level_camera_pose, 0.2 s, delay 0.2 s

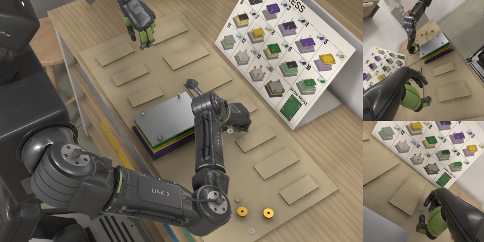R 138 1169 809, -1 100 0, 85 1 53, 12, tips 17 28 106, 17 66 108, 7 44 74, -10 40 66, -21 39 60. L -135 1063 1060, 0 100 0, -72 1 70, 30, tips 15 -25 125, 24 -69 126, 6 -70 126, -10 -40 66, -21 -39 60. Base. Camera 1191, 0 81 58, 100 0 0
R535792452499600500585501553012t500500500i500500500m500500500r500500500l500500500 L466766515500600500428501570030t500500500i500500500m500500500r500500500l500500500 B500500500

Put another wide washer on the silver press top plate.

R535798452499600500585501553012m500500499 L466766515500600500428500570029t500499499
